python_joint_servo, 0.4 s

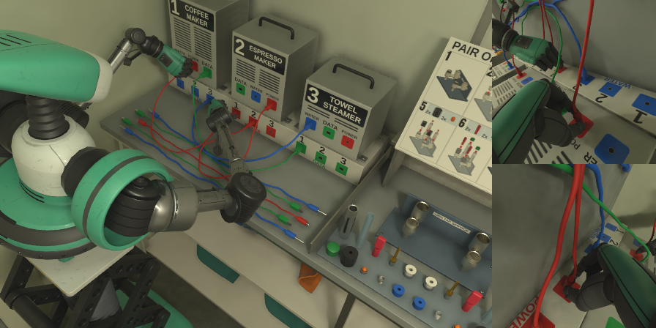R joints 63 22 -74 79 32 -32 -54, 653 31 42, 90 -7 -42, -5 96 -27, 1, tips 17 36 124, 16 59 125, 6 45 63, -10 43 56, -22 42 51. L joints 44 21 -5 86 52 -81 -128, 659 232 146, 89 1 -46, 23 86 45, 1, tips 17 -36 124, 17 -60 126, 7 -45 62, -10 -43 56, -22 -42 51. Torso joints 290. Base. Camera -272 -699 983, 58 41 -71, 61 -79 4
right.servo_j([1.104, 0.379, -1.295, 1.383, 0.565, -0.555, -0.937])
right.gripper.move(0.001)
right.move_thumb(0.017, 0.036, 0.124)
right.move_index(0.016, 0.059, 0.125)
right.move_middle(0.006, 0.045, 0.063)
right.move_ring(-0.010, 0.043, 0.056)
right.move_little(-0.022, 0.042, 0.051)
left.servo_j([0.760, 0.363, -0.094, 1.496, 0.906, -1.410, -2.229])
left.gripper.move(0.001)
left.move_thumb(0.017, -0.036, 0.124)
left.move_index(0.017, -0.060, 0.126)
left.move_middle(0.007, -0.045, 0.062)
left.move_ring(-0.010, -0.043, 0.056)
left.move_little(-0.022, -0.042, 0.051)
torso.move(0.290)
base.move(0.000, 0.000, 0.000)

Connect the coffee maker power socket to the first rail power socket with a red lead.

right.servo_j([1.084, 0.389, -1.289, 1.397, 0.518, -0.521, -0.935])
right.gripper.move(0.005)
right.move_thumb(0.018, 0.033, 0.124)
right.move_index(0.016, 0.063, 0.126)
right.move_little(-0.021, 0.042, 0.051)
left.servo_j([0.741, 0.367, -0.077, 1.503, 0.942, -1.391, -2.282])
left.gripper.move(0.005)
left.move_thumb(0.017, -0.034, 0.124)
left.move_index(0.016, -0.064, 0.126)
left.move_middle(0.007, -0.045, 0.063)
left.move_little(-0.021, -0.042, 0.051)
base.move(0.001, 0.000, -0.001)
